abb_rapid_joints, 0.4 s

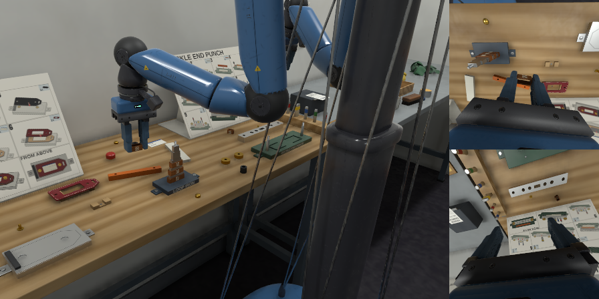R joints 17 -7 133 4 -113 -15, 396 -294 1077, 25 0 -97, 0 100 0, 94. L joints 30 -17 125 0 -108 -38, 291 339 982, 0 1 -100, 13 99 1, 31. Torso joints 835. Base. Camera -496 766 1380, 67 -62 -42, -66 -75 4
T_ROB_R: MoveAbsJ [16.7,-6.7,133.2,4.3,-112.6,-14.7], vmax, fine, tool0;
T_ROB_R: g_MoveTo 94.0;
T_ROB_L: MoveAbsJ [30.1,-17.1,125.3,-0.2,-107.8,-37.7], vmax, fine, tool0;
T_ROB_L: g_MoveTo 30.6;
Set_torso [835.0];
Set_base [0.0,0.0,0.0];

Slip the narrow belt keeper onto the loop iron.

T_ROB_R: MoveAbsJ [16.6,-6.7,133.2,4.3,-112.6,-14.6], vmax, fine, tool0;
T_ROB_L: MoveAbsJ [10.2,-24.5,133.5,0.1,-108.9,-8.7], vmax, fine, tool0;
T_ROB_L: g_MoveTo 26.5;
Set_base [0.1,-0.1,0.0];
